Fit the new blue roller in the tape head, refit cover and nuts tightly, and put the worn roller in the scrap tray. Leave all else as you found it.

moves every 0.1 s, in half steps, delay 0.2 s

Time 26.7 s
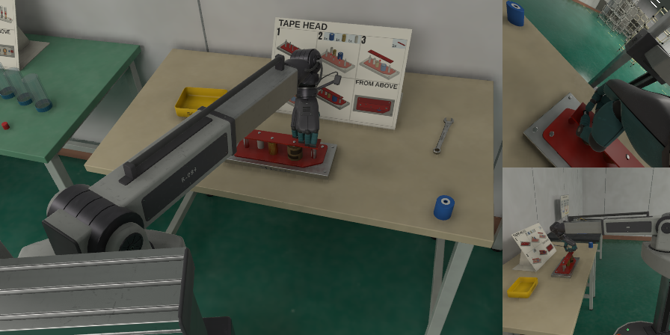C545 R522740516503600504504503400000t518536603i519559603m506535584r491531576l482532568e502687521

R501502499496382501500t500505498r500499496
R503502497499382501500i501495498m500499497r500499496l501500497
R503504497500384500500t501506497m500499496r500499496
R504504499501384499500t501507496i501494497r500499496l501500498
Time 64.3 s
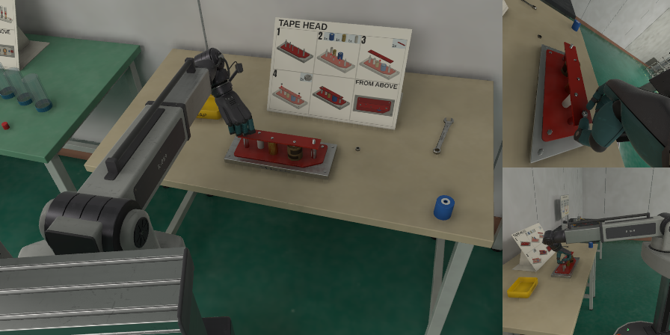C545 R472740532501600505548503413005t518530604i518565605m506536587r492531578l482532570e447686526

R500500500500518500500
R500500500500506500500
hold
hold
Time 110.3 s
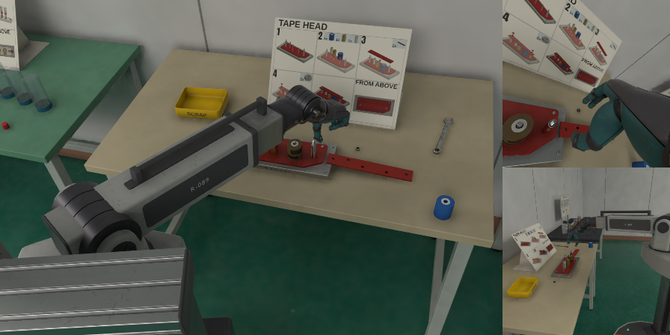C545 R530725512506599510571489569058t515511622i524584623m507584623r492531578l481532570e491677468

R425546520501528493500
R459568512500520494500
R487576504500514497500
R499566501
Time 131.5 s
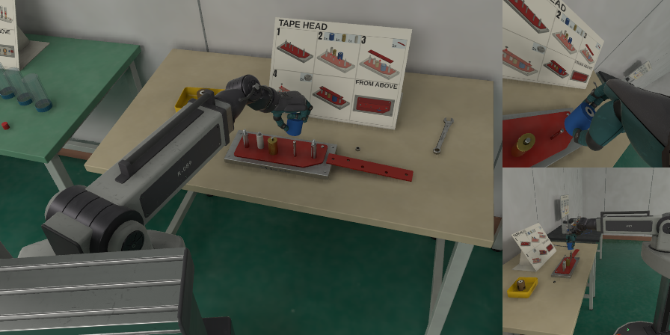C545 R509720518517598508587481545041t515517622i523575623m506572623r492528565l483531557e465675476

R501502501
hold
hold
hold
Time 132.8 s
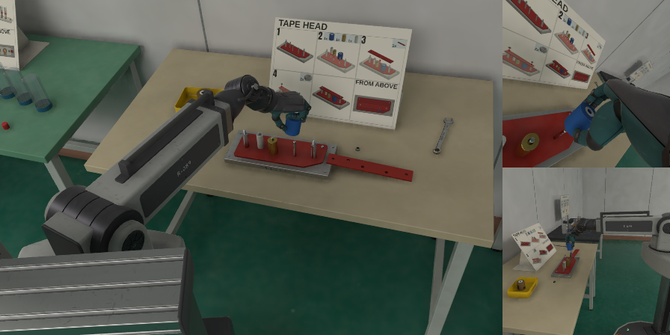C545 R509721518517598509587481545042t514517622i523575623m506572623r492529565l483531557e465675477

R506522506507500482500
R507528510510500476500
R507530510510500476500t503523494i499492499m499488496
R503528506507500485500
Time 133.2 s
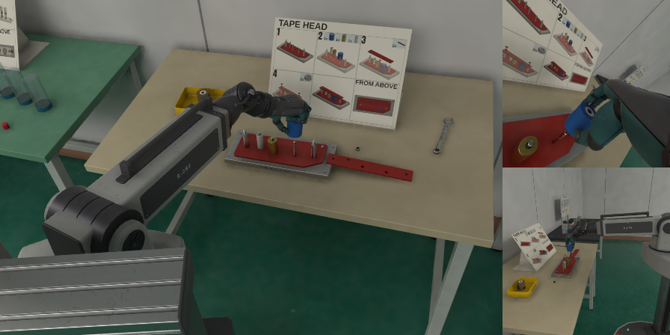C545 R510724519526596512585471544042t513518622i524576623m507573623r492529564l483531557e463679476

R499526501
R497522497
R497516497
R494514494
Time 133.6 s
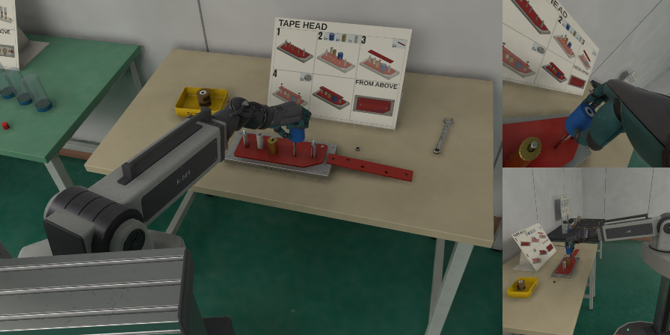C545 R511729520535592517582462542041t514517622i524575623m506572623r492529564l483531557e460688475

R493512493
R494512494
Rt502519495i499486499m500485496
hold
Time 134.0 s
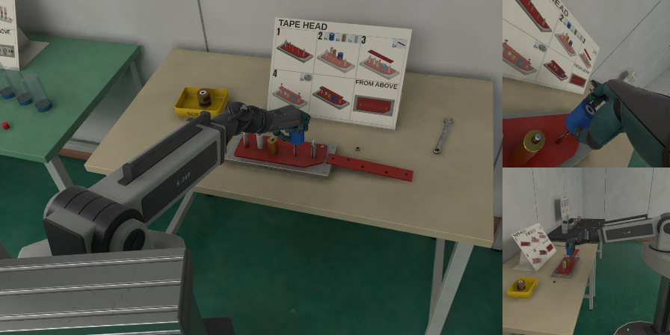C545 R510731519535592517582461542042t515521622i524580623m506575623r492529564l483531557e459690474

hold
R504486507
R510466516
R510452516t501521494i498489499m500487496
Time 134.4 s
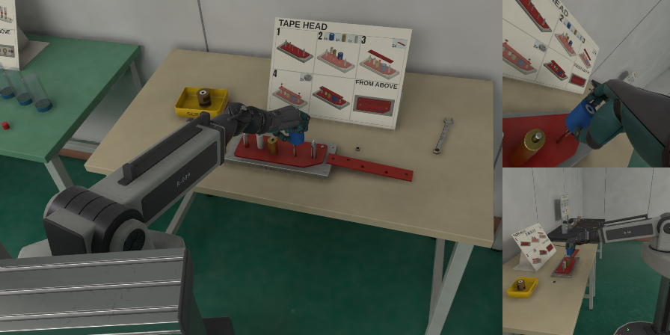C545 R510731519535592517582461542042t516521622i524580623m506575623r492529564l483531557e459690474

R507454510t502524493i498492499m500489497
R504470504
hold
R500498503
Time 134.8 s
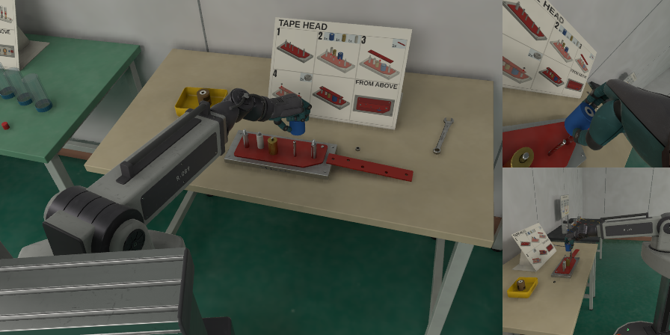C545 R511722521534593516582462542041t515518622i523576623m506572623r492529564l483531557e461682476

R499498501
R494498497
R494500494
hold
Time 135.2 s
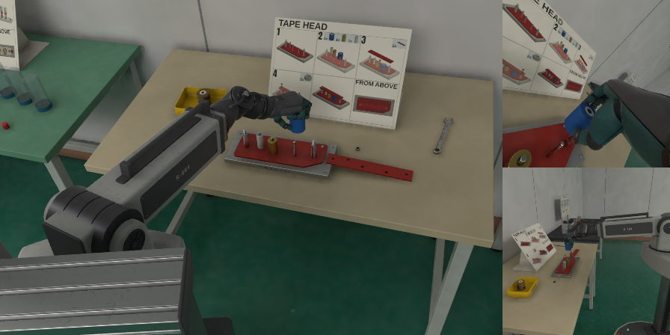C545 R511721521534592516582462542041t515518622i523576623m506572623r492529564l483531557e461682476

hold
hold
R497510500499508501500
R496522496500518503500
R493528493500520503500
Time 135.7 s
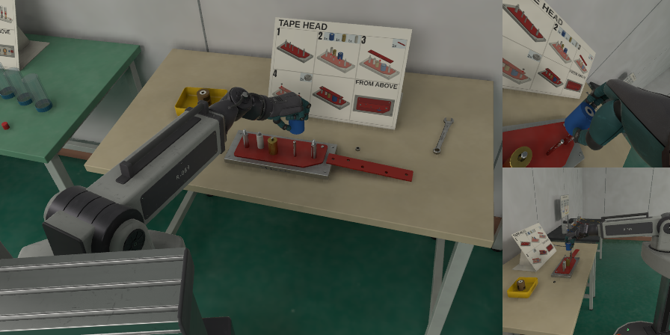C545 R511721520534592516582462542041t515518622i523576623m506572623r492529564l483531557e460682475

R492526491501518501500
R493524493
R496524496t501523494
R497520500499500501500
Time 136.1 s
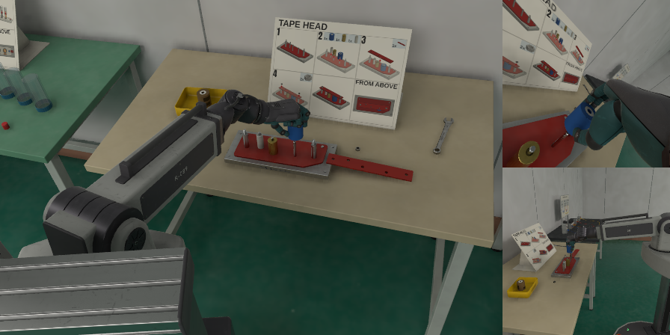C545 R509726518535593513588463531041t515518622i523576623m506572623r492529564l483531557e458686478

R499516501
R501514501
R501510501
R501506501
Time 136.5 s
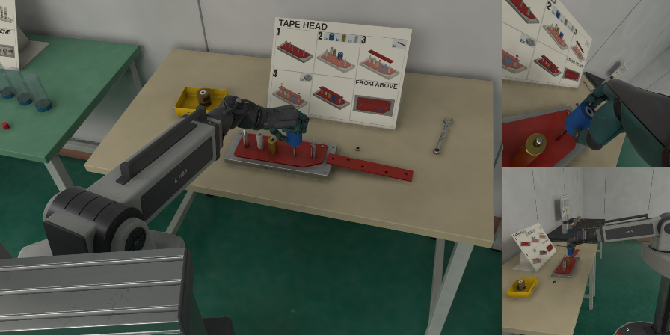C545 R509731517534593512588463530041t515518622i523576623m506572623r492529564l483531557e457689478

hold
hold
hold
R499518501
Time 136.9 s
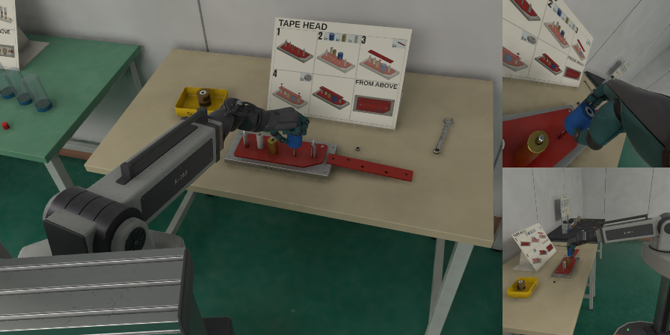C545 R509732517534593512588464530041t515518622i523576623m506572623r492529564l483531557e457690478

R499536501
R501546501
R500548500
R500542500
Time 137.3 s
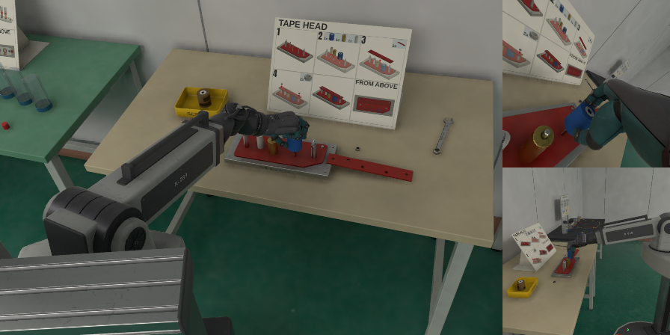C545 R509737518534593512588464530041t515518622i523576623m506572623r492529564l483531557e457693478

R500534500
R500520500
Rt500523493
hold
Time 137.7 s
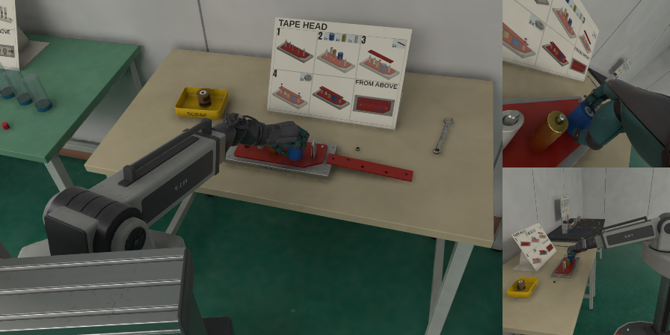C545 R509745518534593512588463530041t515518622i523576623m506572623r492529564l483531557e457701478

hold
Rt499512498i500496500m500494499r500500499l500500501
Rt500500501i500499500m500499500r500500499l500500499
Rt500499500i500501500m500501500r499500500l501500500
R501502501r499500500l501500500
Rt500500499i499501500m500501500r500500501l500500501
Rt500499500m500501500r501500500
Rt500496500i500505500m500505500l500500501
Rt499496500i500506500m500508500r500500503l500499505
Rt499498500r499501509l500499507
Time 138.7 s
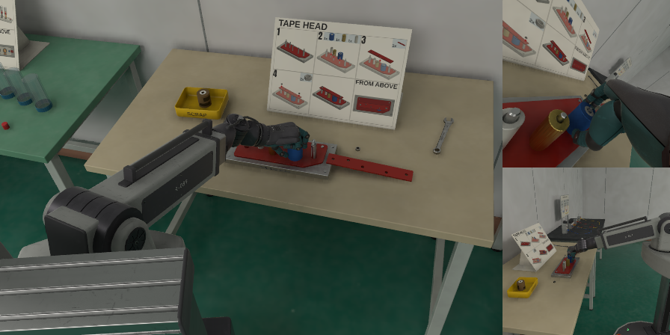C545 R509746517534593512588464530046t516515622i523578623m506574623r493529565l483531557e457701478

Rt499501500i500501500r499501509l500501507
R500490500t500502500i501498500r499501506l500501505
R501472501r499502505l500502507
R500448503500498500500r499501504
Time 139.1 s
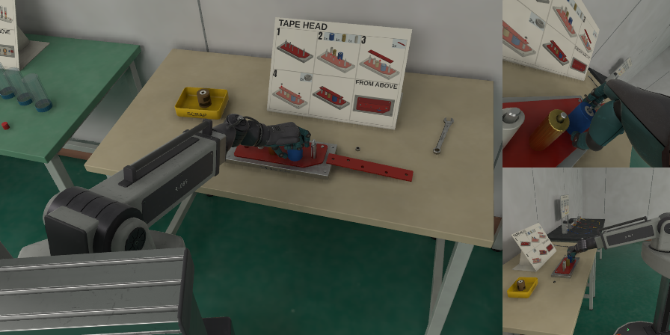C545 R509746517534593512588464530055t515512622i523584623m506581623r492530572l483530563e457701478

R500430503499494501500i500499500l500501505
R517428497499486507500r500500501
R548440489497476511500
R571460487497470511500l500501501
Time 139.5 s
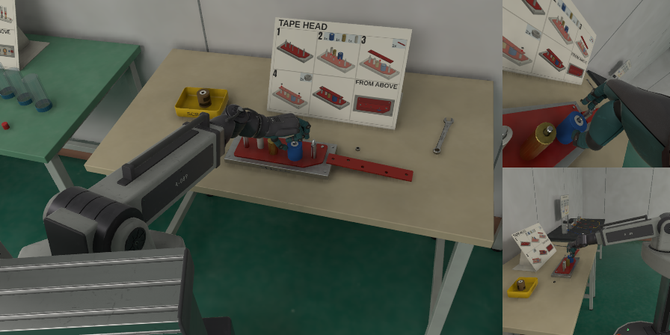C545 R509733517533594513588465533053t515514622i524581623m506582623r491531578l482532569e459689476

R579482484497468511500
R578496485496466513500
R575500485496466513500
R572498485496466513500
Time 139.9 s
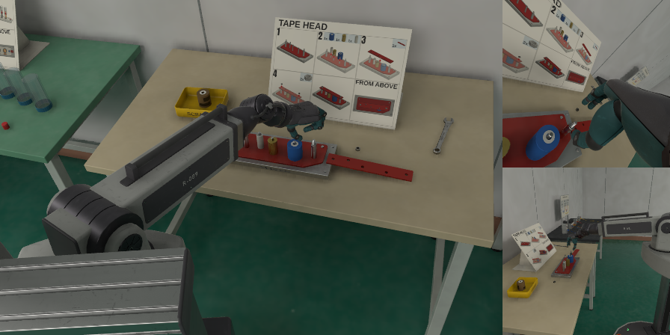C545 R521727514523596515582473550052t515514622i524581623m506582623r491531578l482532570e474683470

R571500487494466511500
R571500487493466510500
R571498487493466510500
R571500487491466511500
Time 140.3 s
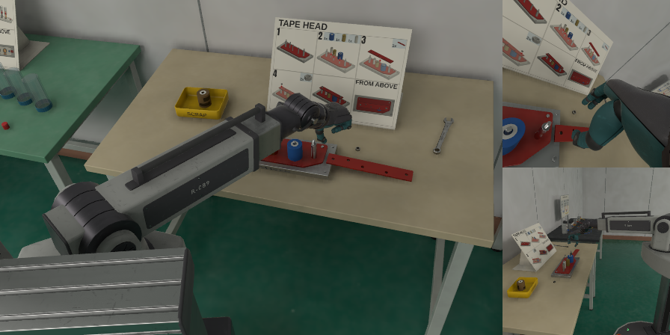C545 R537727510510598515570482570052t515514622i524581623m506582623r491531578l482532570e496680465

R575506485490466510500
R574524487490466510500
R565550489489468508500
R545570492491474506500
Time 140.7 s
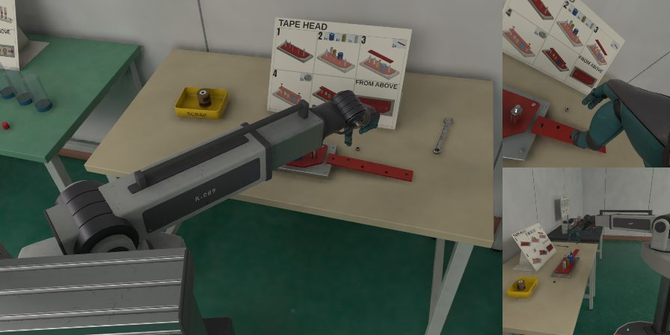C545 R552727507499600510551492586052t515514622i524581623m506582623r491531578l482532570e520678462

R520576497494482503500
R503566500
R499552501497498500500
R499532501
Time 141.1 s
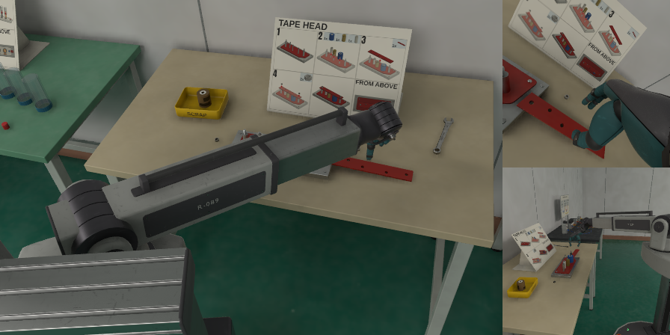C545 R562742504492600503532500595052t515514622i524581623m506582623r491531578l482532570e538691463

R499514501500500500500
hold
hold
hold
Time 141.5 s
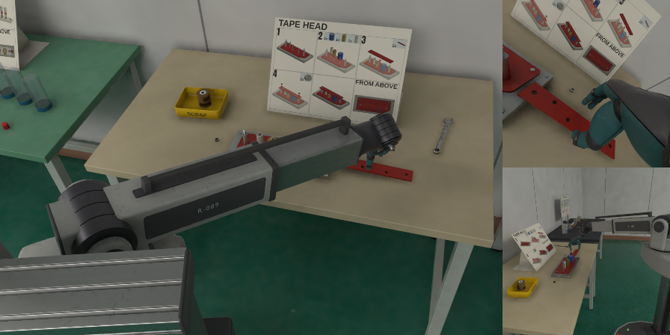C545 R562748504492600502532501595052t515514622i524581623m506582623r491531578l482532570e539694463

hold
hold
R497498503
hold
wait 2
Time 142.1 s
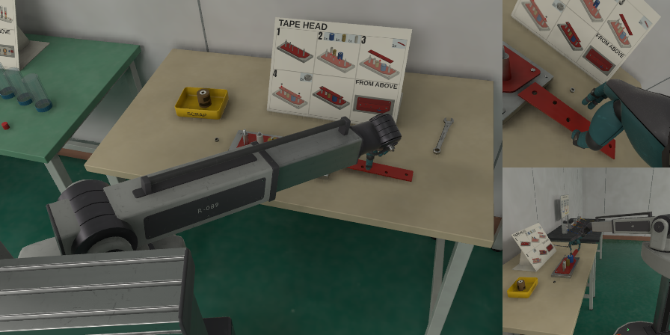C545 R561748504492600502532500595052t515514622i524581623m506582623r491531578l482532570e538694463

R499516501i500501500m500498500
R497532503t500505499i500499500m500496499r500500498l500500499
R497536503t500501500i499500500m500499500r500500499l500500501
R499530501t500502500m500499500l500500501
R499518501t500505499i500498500m500497499r500499498l501500499
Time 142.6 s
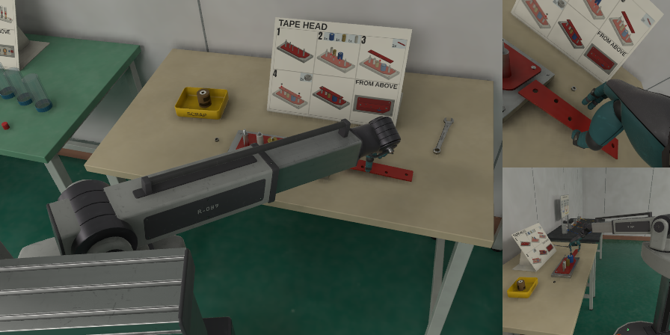C545 R561751504492600502532500595051t515515622i524581623m506580623r491531578l482532570e538697463

R499508501t500498500i500502500m500500499r499500500l500500501
Rt500502500i500499500m500499500r500500499l501500500
Rt500496501m500503501r500500501l500500502
R499500501i500499500
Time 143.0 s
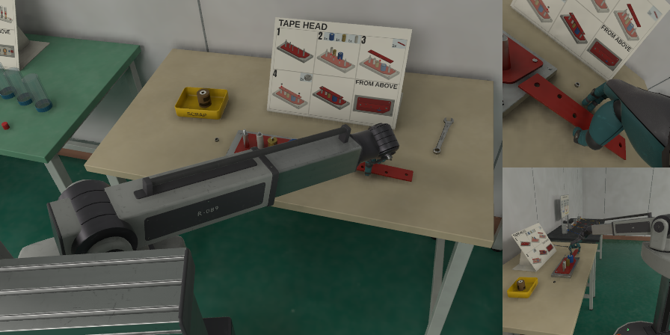C545 R561755504492600502532500595046t515519621i523580623m506578622r491531577l482532569e538701464

Rt500498500
hold
Rr500500499
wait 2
R500502503t500503500i500499500m500496500
R501502501t500504500i500497500m500494500
R501502501m500494500
Rm500494500
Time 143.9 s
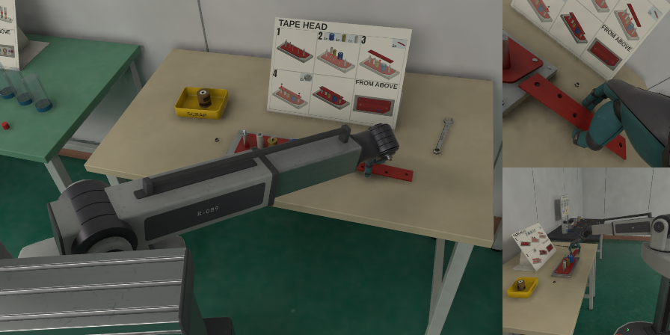C545 R561756504492600502532500595049t515516622i523580623m506580623r491531578l482532571e538701464

Ri500496500m500494500
Rt500501500i500495500m500494500
Rt500503500i500494500m500499500
Rt500499500i500493500
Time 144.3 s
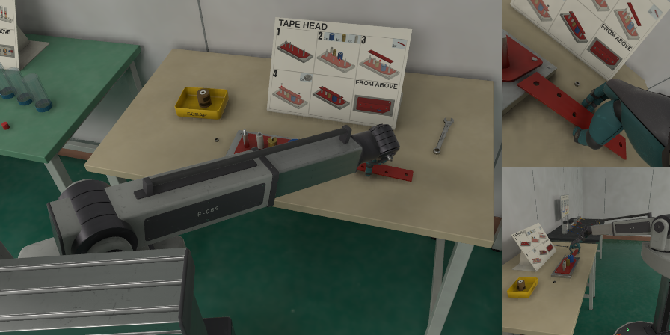C545 R562756504492600502532500595040t515519622i523576623m506572624r491531578l482532571e539701464

Ri500493500m500500499
Rt500504499i500497499m500495498l501501500
Rt501516497i500493499m500491498r500499497l501500498
Rt502525493i499490497m500488496r500499496l502499496
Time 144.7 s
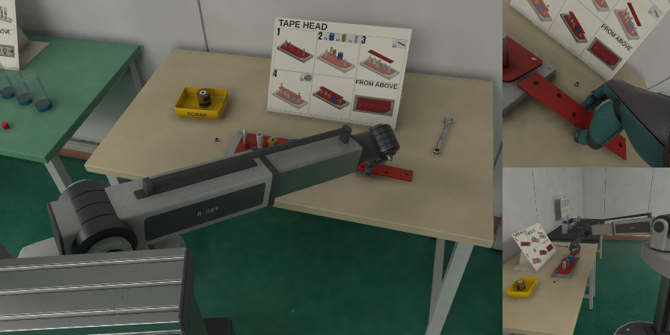C545 R562756504492600502532500595039t515518622i523571623m506572624r491531578l482532571e539701464

Rt502527492i499488497m499487496r500499496l502499496
Ri498487497m499486495r500499496l502499496
Rr500499496l502499496
Rr500499496l501499496
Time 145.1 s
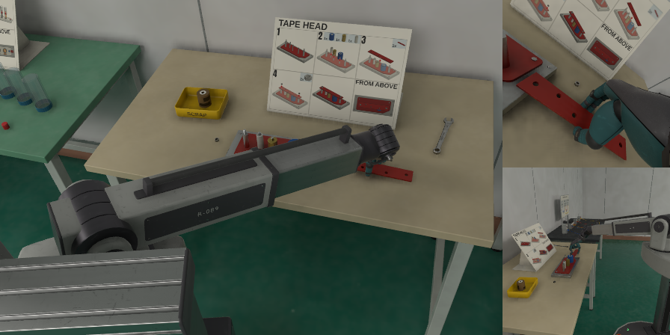C545 R562756504492600502532500595035t515520622i524570623m507570623r491530576l483531567e539701463

R499498501r500499496l501499496
R499488501t503526492r500499496
R499474501r500499496l500500498
R500458503r500499496l500501498
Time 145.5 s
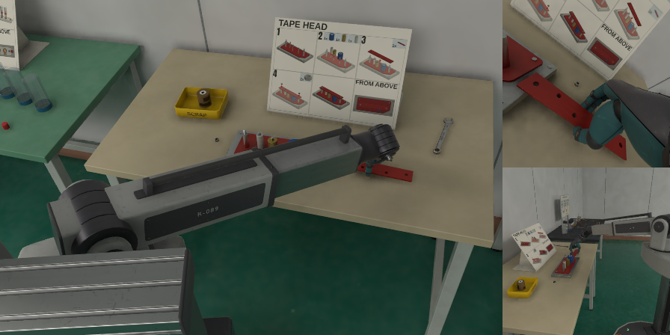C545 R562756504492600502532500595035t515520622i523570623m506570623r492529572l484530562e539701463

R500444503
R499430501r500500496l500501498
R497420503
R493414504500498497500
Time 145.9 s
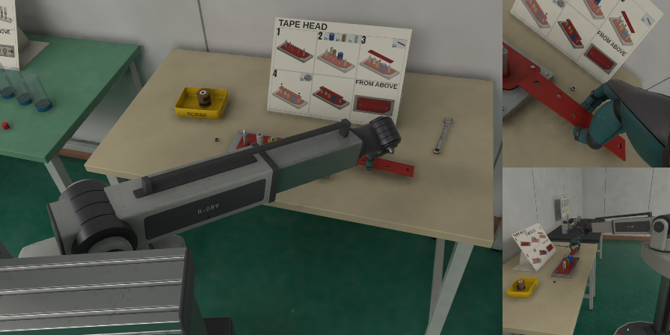C545 R562748504492600502532500595035t515520622i523570623m506570623r492528568l483530559e539694463

R483418508t502526492r500500497
R453446515499500499500
R426478522499500499500
R412494527499500496500
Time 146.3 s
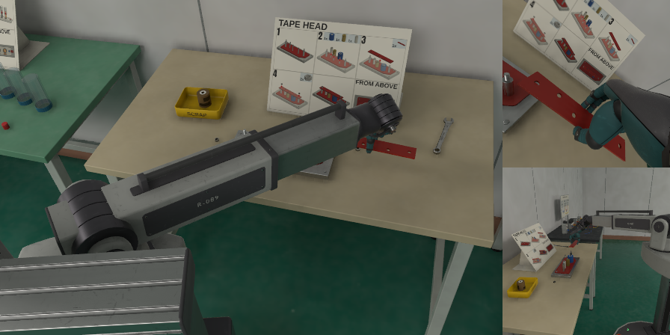C545 R559730505494600502532500595035t515520622i523570623m506570623r492528565l483531557e533678464

R411498529
R409498530499500499500
R411498529499498499500
R411498529499498496500
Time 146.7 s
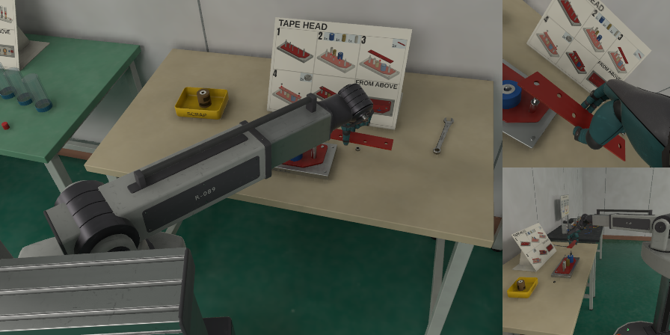C545 R543729510496600501532500595035t515520622i523570623m506570623r492528565l483531557e520677467

R409498527
R411498526499500499500
R412498527499500499500
R415496527499500499500
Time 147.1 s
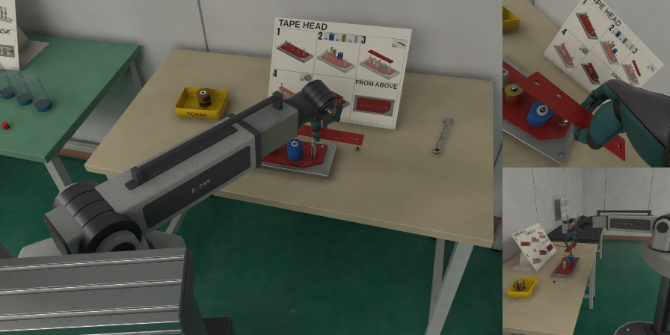C545 R524729516498600501531500595035t515520622i523570623m506570623r492528565l483531557e501677471

R421498524499500499500
R433500520
R445502518
R464510512
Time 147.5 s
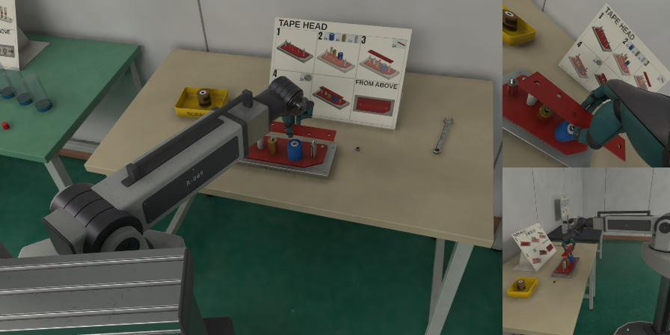C545 R507729521500600500532501595035t515520622i523570623m506570623r492528565l483531557e485677475

R480518508
R493514504500500500500
R497506503
hold
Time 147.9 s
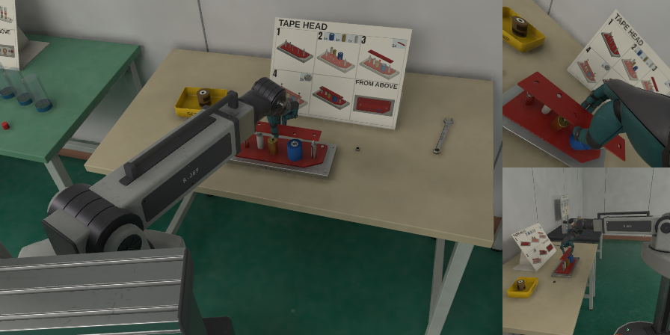C545 R498731524500600500532500595035t515520622i523570623m506570623r492528565l483531557e478679477

R500498500
hold
hold
hold
R500504503
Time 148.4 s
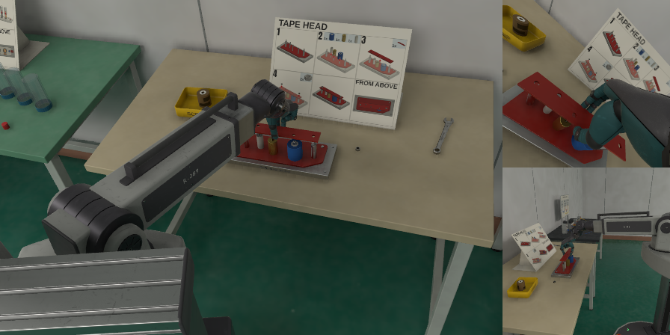C545 R498732524500600500532500595035t515520622i523570623m506570623r492528565l483531557e478680477

R500510503500498500500
R500510503
R500508503
R499506501
R499504501
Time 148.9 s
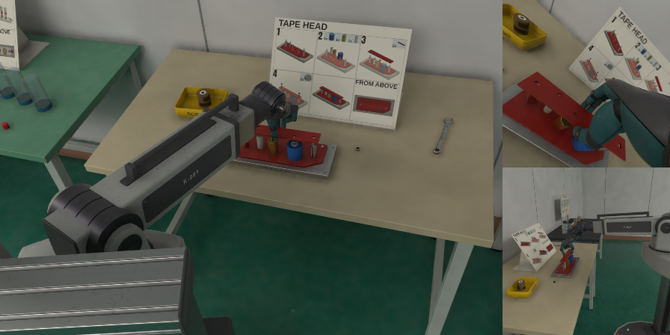C545 R498734524500600500531500595035t515520622i523570623m506570623r492528565l483531557e478681477

R500506500
R500506500
hold
hold
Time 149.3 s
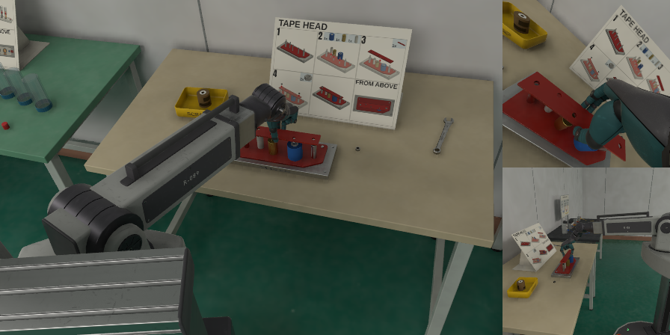C545 R498736524500600500531500595035t515520622i523570623m506570623r492528565l483531557e478682477

R500498503
hold
hold
hold
R499502501
